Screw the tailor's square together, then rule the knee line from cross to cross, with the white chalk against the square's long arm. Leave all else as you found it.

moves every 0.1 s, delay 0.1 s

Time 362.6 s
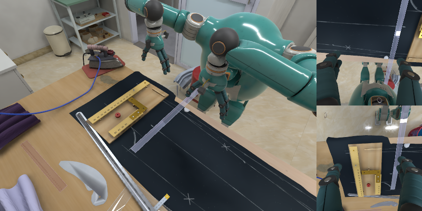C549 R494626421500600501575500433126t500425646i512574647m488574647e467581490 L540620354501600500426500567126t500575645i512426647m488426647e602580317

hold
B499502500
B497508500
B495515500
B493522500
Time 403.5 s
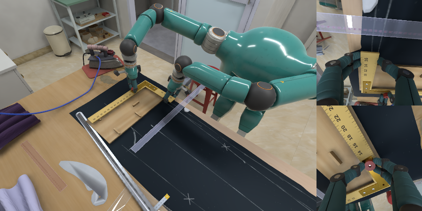C549 R465663420500600500485500599017t500482646i512517646m488516647e496594487 L513666406483597514435499424035t500526645i512475646m488474646e579605348

hold
R500500500t500504499
Rt500505498
Rt500504499
Rt500501500i500499500m500499500
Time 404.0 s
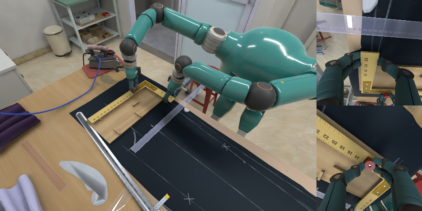C549 R465663420500600500504500600018t500482646i512517647m488516647e496594487 L513665406482597514435499424035t500526645i512475646m488474646e579605348

Rt500499500i500501500m500501500
Rt500498500i500502500m500502500
R500500500500501500500t500496500i500504500m500504500
Rt500495500i500505500m500505500
Rt500495500i500506500m500506500
Ri500503500
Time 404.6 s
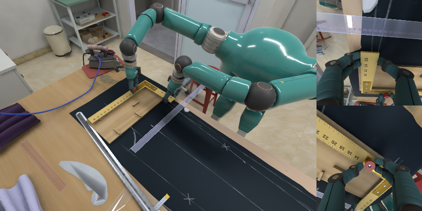C549 R465663420500600500505500600028t500477646i512522647m488521647e496594487 L513666406483597514435499424035t500526645i512475646m488474646e579605348

hold
hold
R500500500500498500500
R500500500500492500500
R500500500500483500500
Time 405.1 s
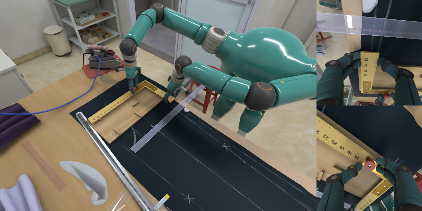C549 R465663420500600500502500600031t500475646i512523647m488523647e496594487 L513666406482597514435499424035t500526645i512475646m488474646e579605348

R501500500501466500500
R501500501501451501500
R501500501500445501500
R500500500500443500500
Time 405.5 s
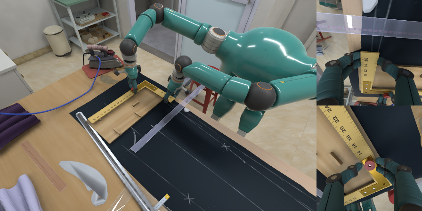C549 R465663420499600500440500580031t500475646i512523647m488524647e496594488 L513666406482597514435499424035t500526645i512475646m488474646e579605348

R500500501501443500500
R500500501500443500500
R500500501500443500500e501498501
R500500500500443501500
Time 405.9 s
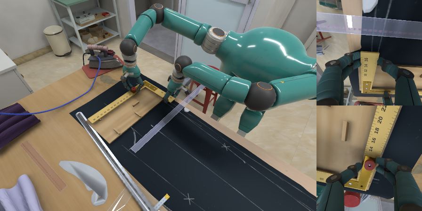C549 R465663420500600500402500518031t500475646i512523647m488524647e496594488 L513665406482597514435499424035t500526645i512475646m488474646e579605348

R500500500500442501500
R500501501501443501500
R499499501500443500500
R499499501500443500500
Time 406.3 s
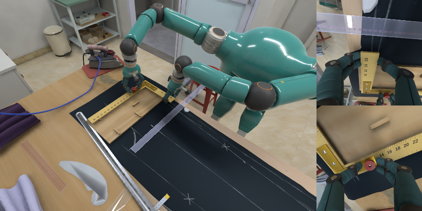C549 R465663421499600500422500437031t500475646i512523647m488524647e496594488 L513666406483597514435499424035t500526645i512475646m488474646e579605348

R499500500500443501500
R499500500501443501500
R499500500501443501500e500498498
R500500500500443500500
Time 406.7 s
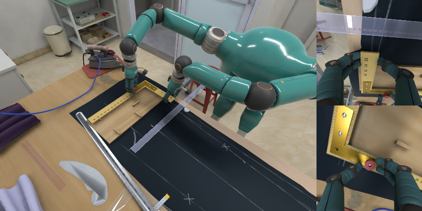C549 R465663421500600500496500400031t500475646i512523647m488524647e496594488 L513666406482597514435499424035t500526645i512475646m488474646e579605348

R500499499500442500500
R499500500501442501500
R499500499501443501500
R500500499500443500500
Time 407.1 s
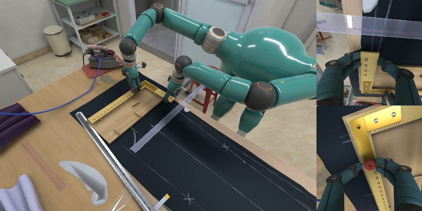C549 R464663421500600500574501432031t500475646i512523647m488524647e496594487 L513666406482597514435499424035t500526645i512475646m488474646e579605348

R500500499500443500500
R500500499500443501500
R500500499500443501500e501496499
R501500499500442501500
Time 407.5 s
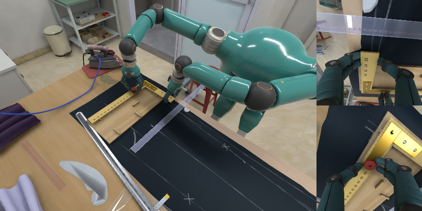C549 R464663420500600500599500510031t500475646i512523647m488524647e496594487 L513665406482597514435499424035t500526645i512475646m488474646e579605348

R501499499500442501500
R501501501501447501500
R500500500501467500500
R500500500500488500500
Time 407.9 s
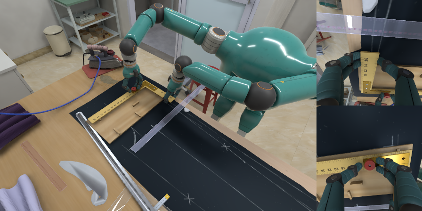C549 R465663420499600500562500578031t500475646i512523647m488524647e496594487 L513666406482597514435499424035t500526645i512475646m488474646e579605348

hold
hold
Rt500505500i500496500m500495500
Rt500506500i500495500m500494500
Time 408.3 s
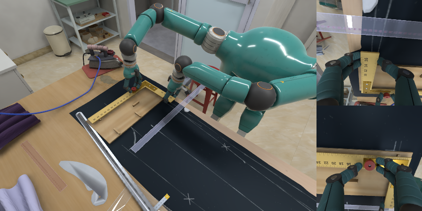C549 R465663420500600500559500581031t500475646i512523647m488523647e496594487 L513666406482597514435499424035t500526645i512475646m488474646e579605348

Rt500506500i500495500m500494500
R500500500501501499500t500505500i500495500m500495500
R500500500501508499500t500505498i500497499m500496498
R500500500500518500500t500509496i500495498m500493497
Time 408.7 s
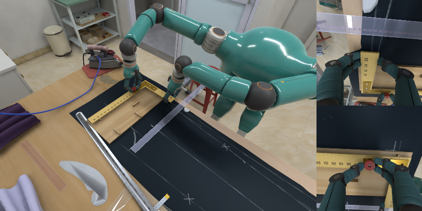C549 R465663420500600501560499580019t500481646i512517647m488517647e496594487 L513666406482597514435499424035t500526645i512475646m488474646e579605348

R500500500500534500500t500511495i500493497m500492496
R500499501500548500500m500493498
R500499500500555500500t500511496i500492497m500492497
R499499500499557500500
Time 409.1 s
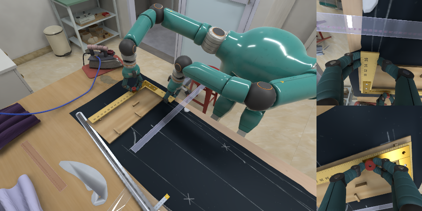C549 R465663420500600501594500534016t500483645i512516646m488516646e496594487 L513666406483597514435499424035t500526645i512475646m488474646e579605348

R500500501499557500500m500491497
R500500501500557499500
R500499500500557499500
R500500500500557500500
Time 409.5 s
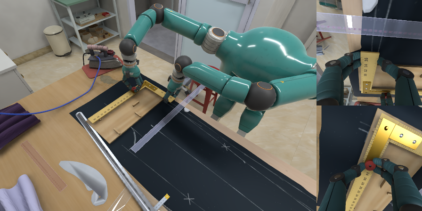C549 R464663420500600500582500442015t500484645i512516646m488516646e496594487 L513666406482597514435499424035t500526645i512475646m488474646e579605348

R501500501500557500500e501497500
R501499501500557500500
R501499500500557500500
R501500501500558499500
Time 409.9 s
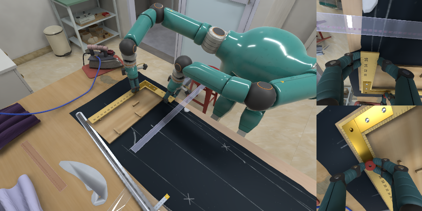C549 R465663421500600500522501402015t500484645i512516646m488516646e496594487 L513665406482597514435499424035t500526645i512475646m488474646e579605348

R501500500499558499500
R500499500499557500500
R501500500500557500500
R501500500500557500500
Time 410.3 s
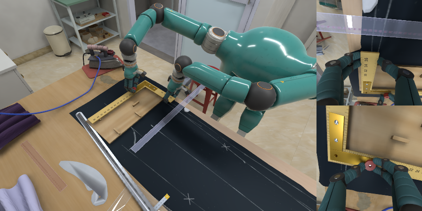C549 R465663421500600500440500420015t500483645i512516646m488515646e496594488 L513666406482597514435499424035t500526645i512475646m488474646e579605348

R500499499500557499500
R500499499500557499500e500497497
R500500499500557500500
R500499499500557500500
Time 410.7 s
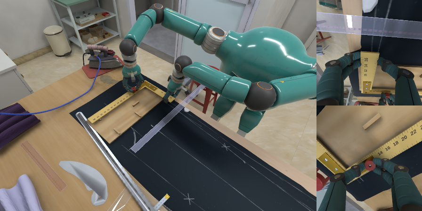C549 R465663420500600501400500493015t500483645i512516646m488515646e496594487 L513666406482597514435499424035t500526645i512475646m488474646e579605348

R500500500500558500500
R500500500499557500500
R500500500499557500500m500493498
R500499500500557499500
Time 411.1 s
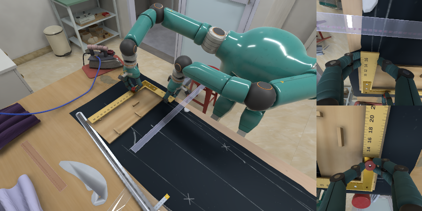C549 R465663420500600500429500571015t500483645i512516646m488515646e496594488 L513665406482597514435499424035t500526645i512475646m488474646e579605348

R499499499500557499500
R499500499500553500500
R499500500500534500500
R500499500
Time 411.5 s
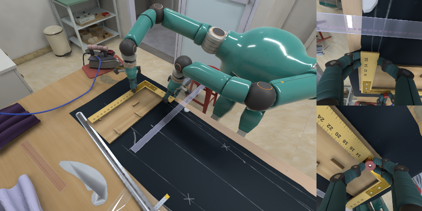C549 R465663420500600500500500600015t500484645i512516646m488516646e496594487 L513666406482597514435499424035t500526645i512475646m488474646e579605348

R500499500500502500500
hold
R500500500
Rt500508497i500494498m500494498
Rt500503499i500498499m500498499
Rt500499500i500501500m500501500
